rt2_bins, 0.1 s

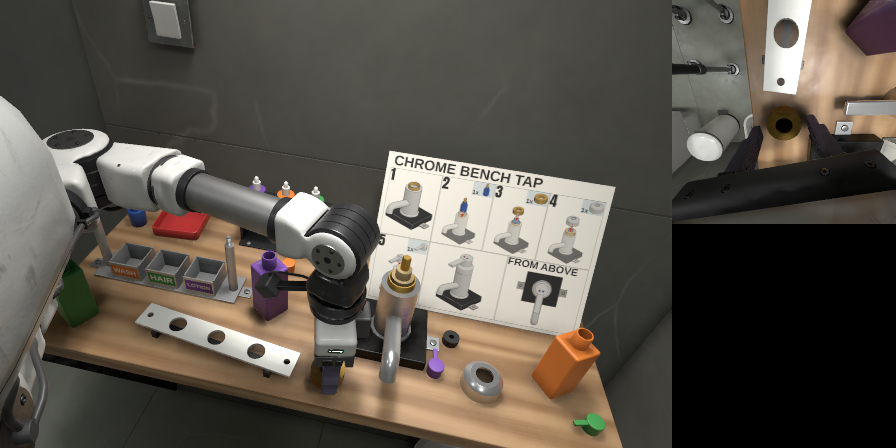R 520 -219 30, 0 0 -100, 97 26 0, 61. Base. Camera 169 -269 557, 77 13 -62, 22 -97 8

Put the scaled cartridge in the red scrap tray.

0 129 128 145 128 128 116 113 128 128 128
